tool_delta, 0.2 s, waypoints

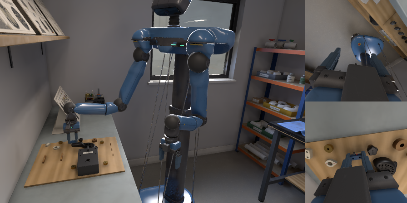R -488 644 1144, 0 100 0, 94 0 35, 33. L 110 602 892, 0 100 0, -73 0 68, 94. Base. Camera 1541, 1 30 95, 100 -4 0

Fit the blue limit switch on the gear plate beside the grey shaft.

R524506407510499504467 L500500500500500500500 B499500500
